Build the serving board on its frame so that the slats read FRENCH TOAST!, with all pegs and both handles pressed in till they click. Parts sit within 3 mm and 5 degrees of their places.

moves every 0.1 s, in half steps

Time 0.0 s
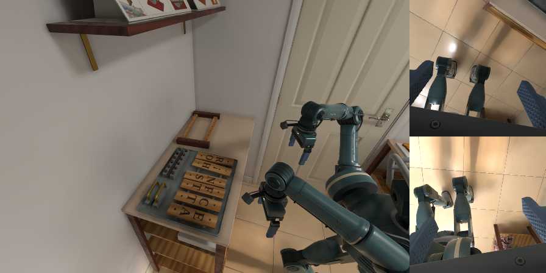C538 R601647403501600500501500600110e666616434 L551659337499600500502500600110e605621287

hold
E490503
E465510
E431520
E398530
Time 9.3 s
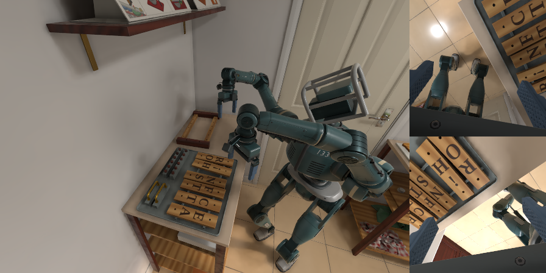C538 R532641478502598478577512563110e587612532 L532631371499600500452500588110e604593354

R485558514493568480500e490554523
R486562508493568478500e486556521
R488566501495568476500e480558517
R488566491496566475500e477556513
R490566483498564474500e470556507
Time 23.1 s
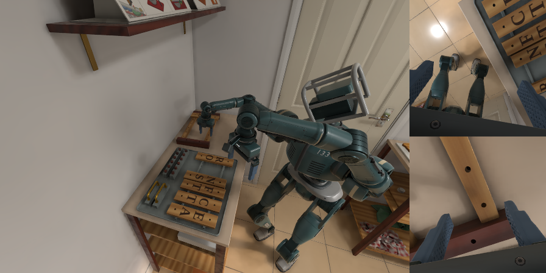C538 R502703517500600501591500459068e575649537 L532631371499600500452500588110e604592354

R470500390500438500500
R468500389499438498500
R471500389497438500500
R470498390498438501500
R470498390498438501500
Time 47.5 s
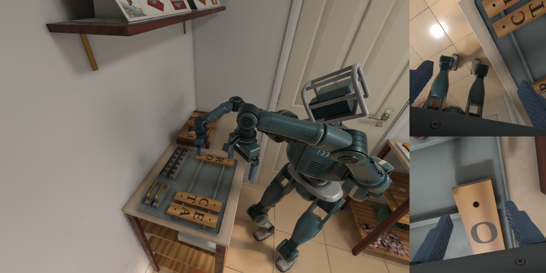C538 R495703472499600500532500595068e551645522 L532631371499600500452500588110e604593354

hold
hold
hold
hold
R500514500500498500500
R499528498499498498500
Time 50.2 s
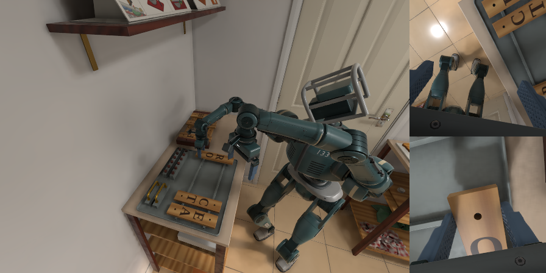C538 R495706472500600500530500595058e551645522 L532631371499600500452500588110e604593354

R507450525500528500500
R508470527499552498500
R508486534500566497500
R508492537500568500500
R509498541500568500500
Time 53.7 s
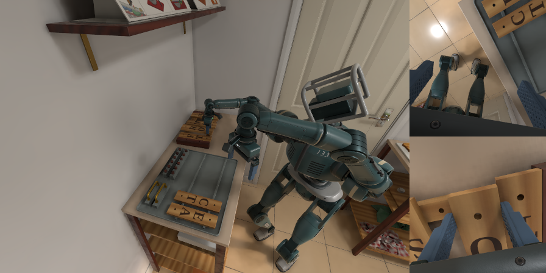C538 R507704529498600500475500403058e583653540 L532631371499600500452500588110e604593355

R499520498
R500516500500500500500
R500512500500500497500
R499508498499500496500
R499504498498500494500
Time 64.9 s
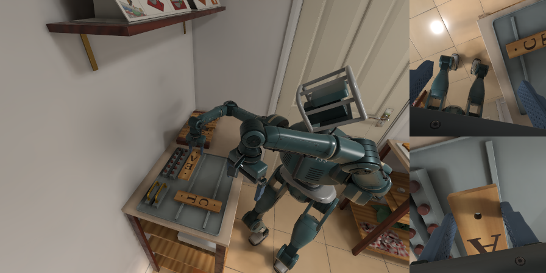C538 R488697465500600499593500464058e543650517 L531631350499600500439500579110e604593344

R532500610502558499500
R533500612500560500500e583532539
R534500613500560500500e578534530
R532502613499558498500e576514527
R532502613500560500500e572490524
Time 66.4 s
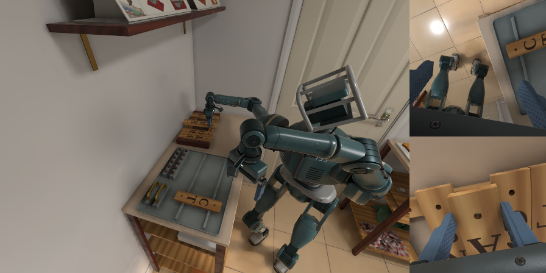C538 R510697543500600499477500403058e584652531 L531631350499600500439500579110e604592344

hold
R500500500
hold
R502500499
R502514499
R502528499501502502500
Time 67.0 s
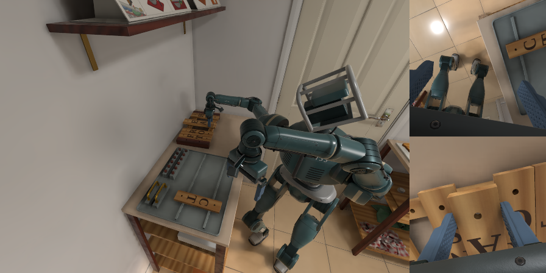C538 R511699544500600500476500403058e584652531 L531631350499600500439500579110e604592344

R500534500e506516499
R500530500502500504500
R500526500502500504500
R500520500
R500516500500500500500
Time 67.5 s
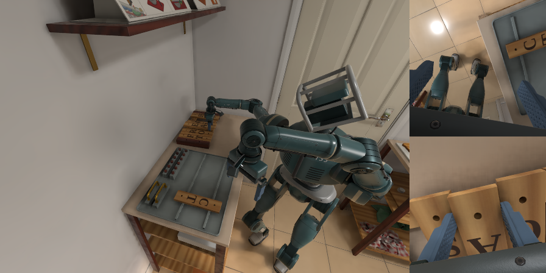C538 R511706544498600501475500403058e586654531 L531631350499600500439500579110e604592344

R500512500499500498500
R500508500498500496500
R500506500499500494500
R500504500499500494500
R500502500500500496500
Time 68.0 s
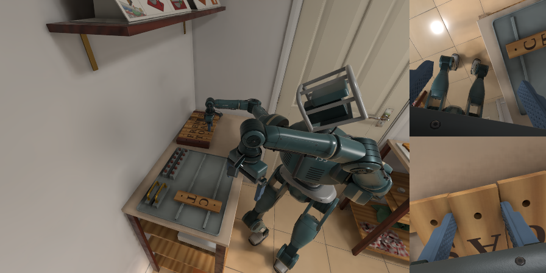C538 R511709544502600500475500403058e583654531 L531631350499600500439500579110e604592344

R500500500499500498500
hold
hold
R500500500500500500510
hold
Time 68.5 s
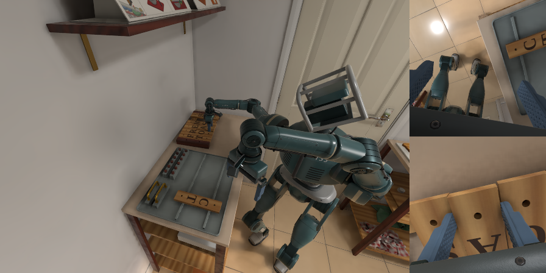C538 R511709544503600499475500403058e583654531 L531631350499600500439500579110e604592344

hold
hold
R500496500
R500480500
R499466494
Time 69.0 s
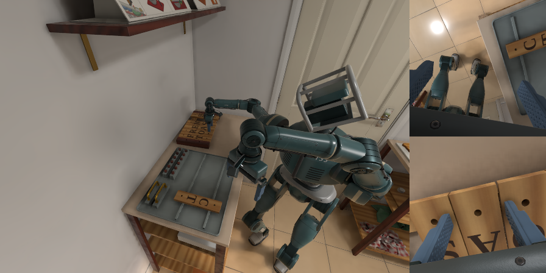C538 R511707544503600499475500403068e583653531 L531631350499600500439500579110e604592344

R491470466e491496500
R480484434e486506499
R472494406e478506498
R469498392500502500500e471502497
R469500389e461498496
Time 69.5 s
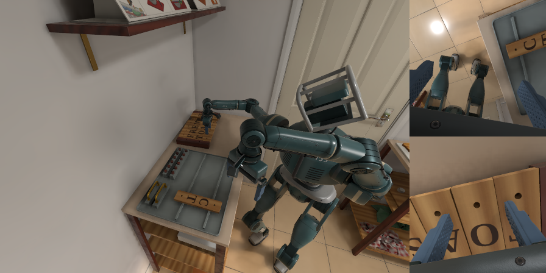C538 R506703529503600500475500403068e579653530 L531631350499600500439500579110e604593344

R469500389500502500500e453500494
R469502389
R468500390499502503500
R468500390
R468500387
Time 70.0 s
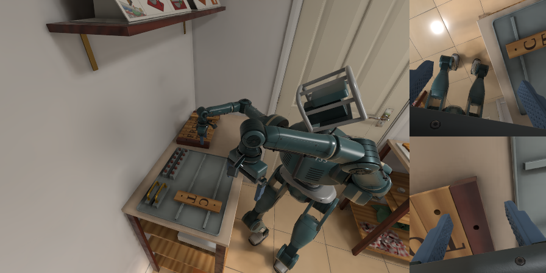C538 R498703497502600500473501404068e565652528 L531631350499600500439500579110e604593344

R469500389
R468500387500502500500
R468500387
R468500387499502503500
R467500388
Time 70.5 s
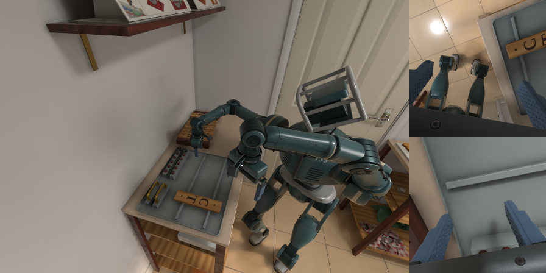C538 R491703471503600500472501404068e544649518 L531631350499600500439500579110e604593344

R468500387
R469500389498502501500e424486432
R469500389e428480426 Le503494496
R469498389
R468498390501502502500
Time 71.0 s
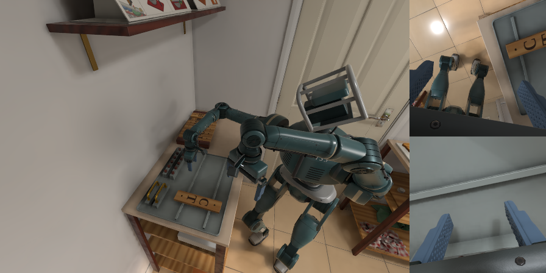C538 R483703442502600500471500404068e525645500 L531631350499600500439500579110e604592344

R469500389
R468500387
R469500389499502503500
R470500391
R473500401
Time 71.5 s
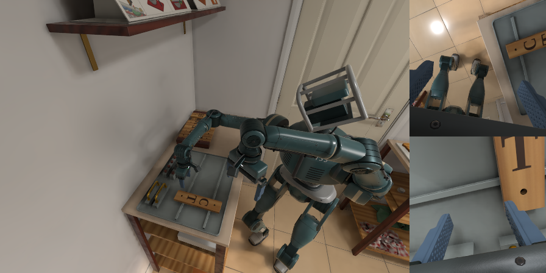C538 R474703410501600500469501405068e512644474 L531631350499600500439500579110e604592344

R478500418
R483498443
R490500465
R496500484
hold
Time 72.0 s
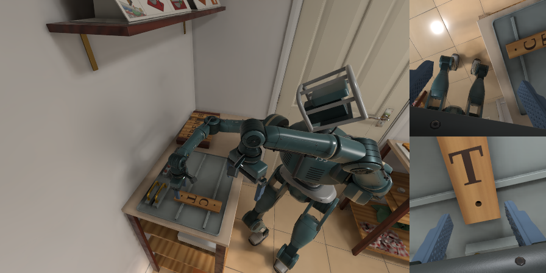C538 R470703396501600500469501405068e509644460 L531631350499600500439500579110e604592344

hold
hold
hold
R498514501
R498526501e501506502
R498536501e501504497
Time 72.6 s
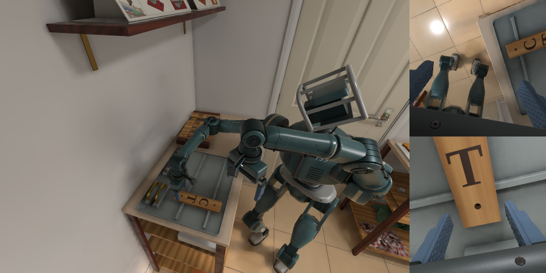C538 R470707397500600500469500405068e509645460 L531631350499600500439500579110e604592344

R498534501e500510500
R498528501e501514502
R498520501e501508497
R500514500
hold
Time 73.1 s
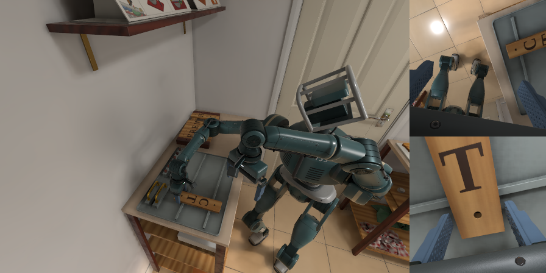C538 R470713397501600500469500405068e509647459 L531631349499600500439500579110e604593344

hold
R500498500500500500460
R500500500500500500460
R500500500500500500460
R500500500500500500460
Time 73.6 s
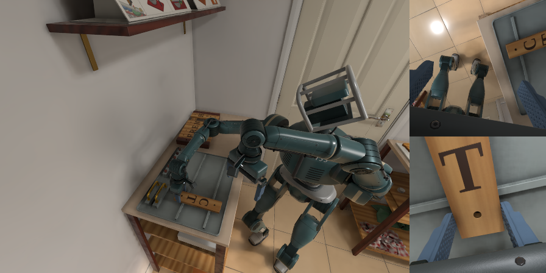C538 R470713397501600500469500405058e509647459 L531631350499600500439500579110e604593344

R500500500500500500490
R500500500500500500490
R500500500500500500490
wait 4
R500480500
R501460502
R504438511498504501500
R509430529500510500500
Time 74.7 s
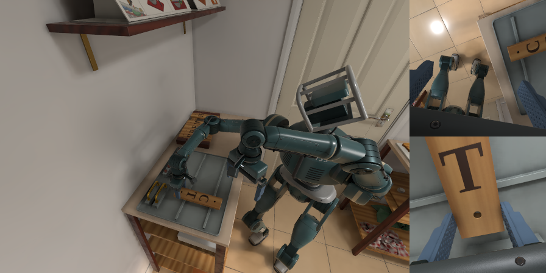C538 R470704398500600500467500406058e510644461 L531631349499600500439500579110e604593344

R517444561500528500500
R525468589499548498500
R529488607499558498500
R531496611499556498500
R532500613501556497500
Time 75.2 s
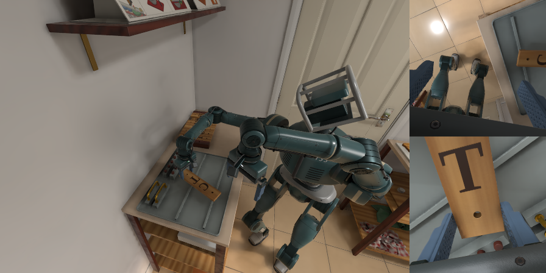C538 R477697423500600500431499428058e515642484 L531631350499600500439500579110e604593344

R532502613501556497500
R532502613500556500500
R532500613500556500500
R532500613499556498500
R532500613499556498500
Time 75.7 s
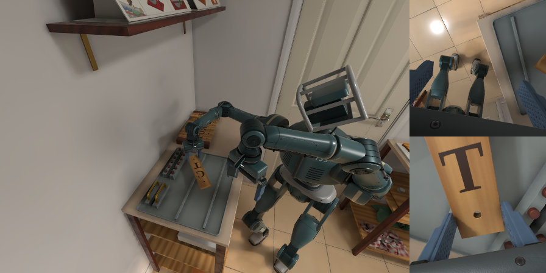C538 R485698452500600499404500471058e531646508 L531631350499600500439500579110e604593344

R531500611500556500500
R532500610502556499500
R533500612501556497500e580524550
R531500611499554498500e578528544
R532500613500556500500e583528539
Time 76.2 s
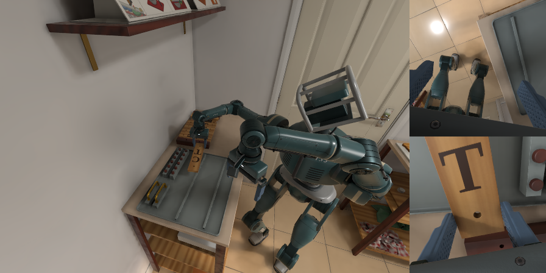C538 R492697478500600500401500516058e552651523 L531631349499600500439500579110e604593344

R531500611500556500500e579518532
R531500611500556500500e575518525
R532500613499556498500e570516519
R532500610500554500500e566500517
R532500610502554499500e562488514
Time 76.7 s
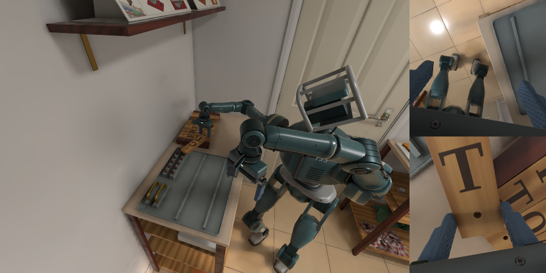C538 R501698510500600500425500566058e571655529 L531631350499600500439500579110e604593344

R532500613502556499500e553490510
R530500609500554500500e544498506
R532500613500556500500e540506503
R531498611501556502500
R531500608500554500500
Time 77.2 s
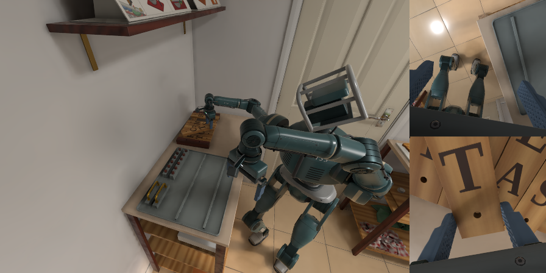C538 R508697536500600500462500592058e582654530 L531631350499600500439500579110e604592344

R532502610500554500500
R532500613500556500500e504500500
R530500609503554501500
R527500595503548501500
R522500582503542501500
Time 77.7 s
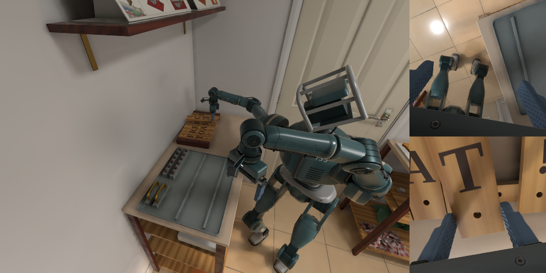C538 R517698566500600500513500599058e583653531 L531631350499600500439500579110e604592344

R515498558500530500500
R507500535500518500500
R503500514
hold
R500498500
hold
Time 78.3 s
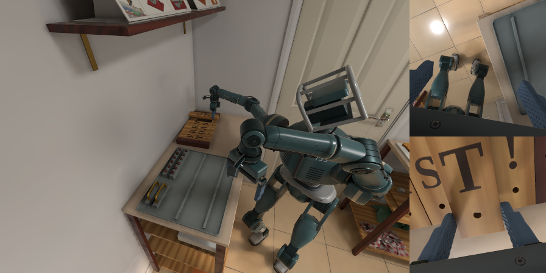C538 R519698573501600500525500597058e580651531 L531631350499600500439500579110e604592344

R498502501501500502500
R496514500502500508500
R495526503503500514500
R497532504502500512500
R498530501
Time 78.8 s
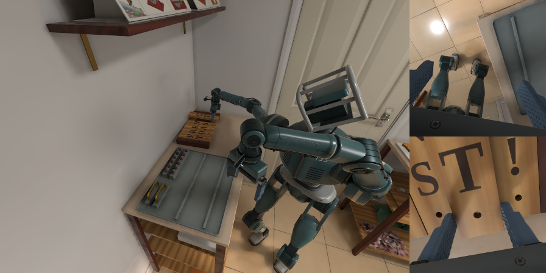C538 R518703573494600501525500597058e583654531 L531631350499600500439500579110e604592344

R499526498502498504500e506522499
R499522498e504516500
R500516500500500500500e497510499
R500510500498500496500
R500508500498500496500
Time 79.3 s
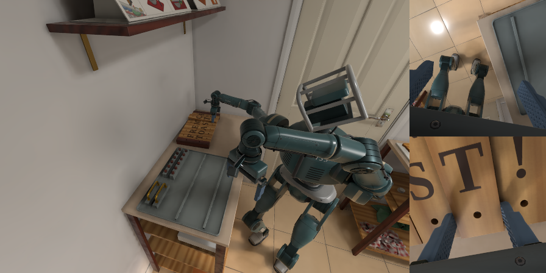C538 R518708573494600501524500597058e583658530 L531631350499600500439500579110e604592344

R500506500500500496500
R502502499499500494500
R500500500499500494500
R500500500
hold
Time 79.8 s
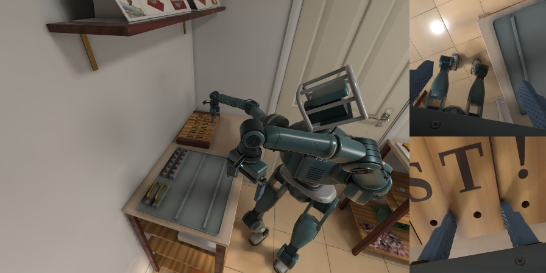C538 R518708573498600500524500597058e580657530 L531631350499600500439500579110e604592344

hold
hold
R502500499498500496500
R502500499499502494500
hold
R502498499499500498510
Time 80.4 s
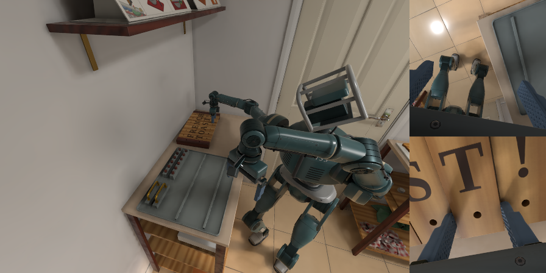C538 R518709573501600500525500597058e579656530 L531631350499600500439500579110e604592344

hold
R500500500
hold
R500498500
R500480500
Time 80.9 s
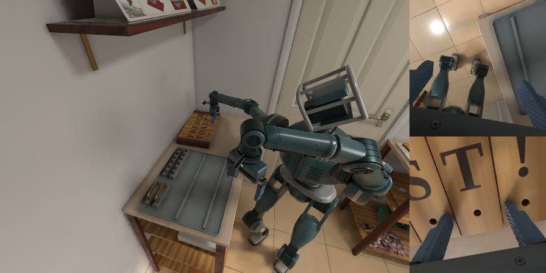C538 R518708573501600499524500597068e579656530 L531631350499600500439500579110e604592344

R499464498500498500461
R490466485500484500500
R484480470502468499500
R478492460502450499500
R477496458500438500500e503500501
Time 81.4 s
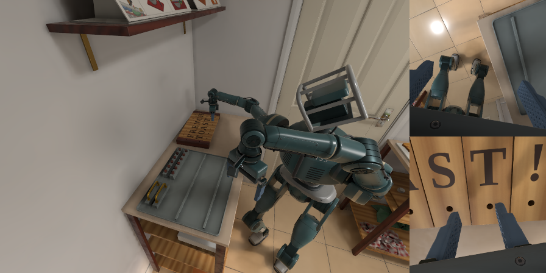C538 R516702569502600500509500600045e580653530 L531631350499600500439500579110e604592344

R473498455500432500500e497508499
R471498450500430500500
R470500448500430500500
R471500447500430500500
R471500447498432501500
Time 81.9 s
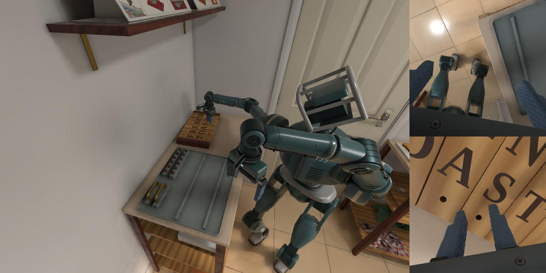C538 R509702556502600502450499586029e579653530 L531631350499600500439500579110e604593344

R470500448498430501500e486502499
R470500448500430500500e483504498
R470500448500430500500e483500498
R471500447500430500500e483496498
R471500447500430500500e480498497
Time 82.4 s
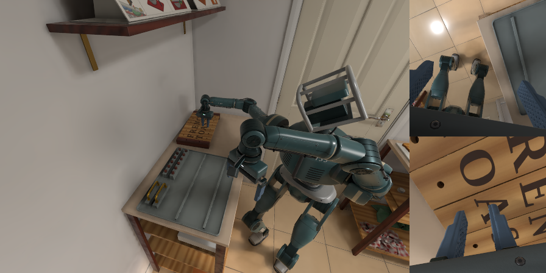C538 R501702541500600502406500534029e575653530 L531631349499600500439500579110e604593344

R470498448500430500500e477498496
R470498448500432500500e475496495
R471500447500432500500e475494495
R471500447500432500500e477496495
R471500447500430500500e474498494
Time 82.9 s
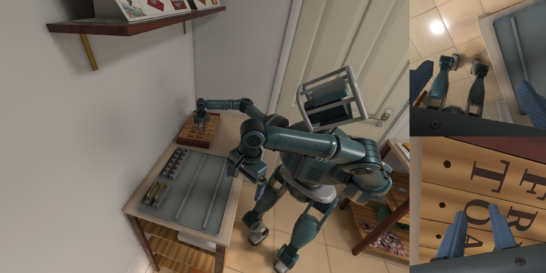C538 R494702529499600502402500478029e569652529 L531631349499600500439500579110e604593344

R470500448500430500500e468496492
R470500448499430498500e467496490
R471498447499430498500e469498489
R472498449500432500500
R471500447500430500500
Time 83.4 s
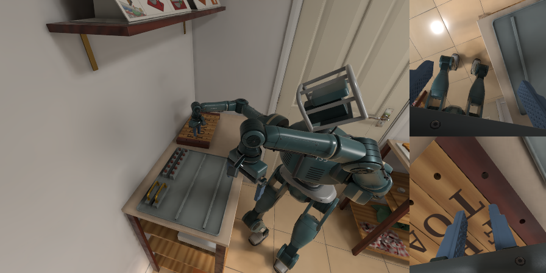C538 R486702515499600501434500425029e560651526 L531631350500600500439500579110e604592344

R471502447500430500500
R469500446500430500500
R470498448500430500500
R471498447500430500500e463500482
R471500447500430500500
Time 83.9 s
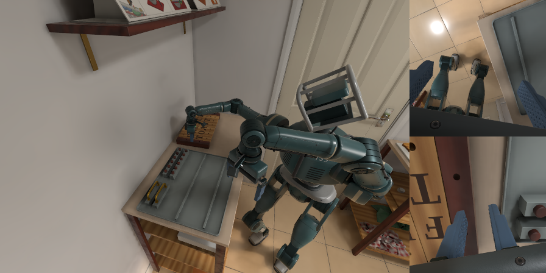C538 R478702500499600500497500400029e551649522 L531631349499600500439500579110e604592344

R470500446500430500500
R471500447500432500500
R471500447500430500500
R471500447500430500500
R470500448500430500500
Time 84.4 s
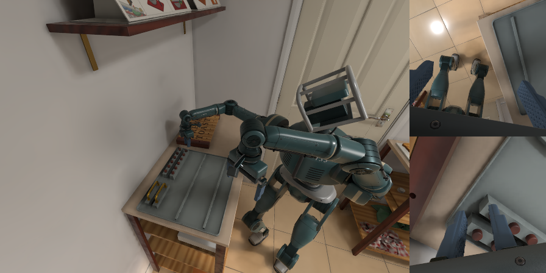C538 R471702486499600500557500418029e540648516 L531631350499600500439500579110e604593344

R470498448500430500500
R471500447500430500500
R471500447500430500500
R471500447502432499500
R471498447502430499500e465492460
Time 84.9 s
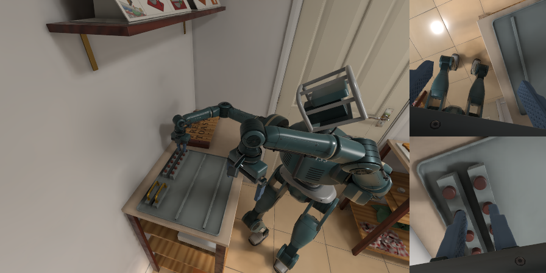C538 R464702474499600499592500461029e530647507 L531631350499600500439500579110e604593344

R471500447500430500500e465488460 Le501494497
R471500447500430500500
R472500449501430502500
R471500447500430500500
R471500447500430500500
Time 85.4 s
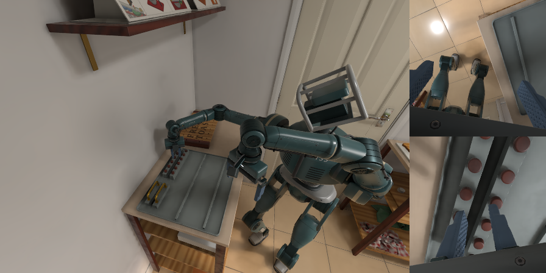C538 R456702459500600500596500529029e521645495 L531631350499600500439500579110e604592344

R470498446500430500500
R471498447501430502500
R472500449501430502500
R471500447500430500500
R472500449500432500500
